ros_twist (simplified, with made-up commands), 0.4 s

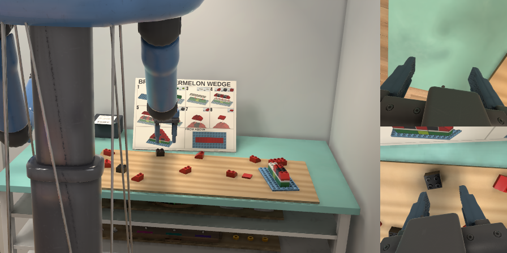R 627 -242 78, -1 0 -100, 13 -99 0, 53. L 508 194 112, 0 0 -100, 0 -100 0, 94. Base. Camera -1308 -228 767, 95 -5 -31, -4 -100 4

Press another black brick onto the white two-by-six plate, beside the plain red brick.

right_twist: {linear: {x: 0.023, y: 0.045, z: -0.027}, angular: {x: 0.00, y: 0.00, z: 0.00}}
right_gripper: {position: 0.053}
left_twist: {linear: {x: 0.000, y: 0.000, z: 0.000}, angular: {x: 0.00, y: 0.00, z: 0.00}}
left_gripper: {position: 0.094}
cmd_vel: {linear: {x: 0.000, y: 0.000}, angular: {z: 0.000}}
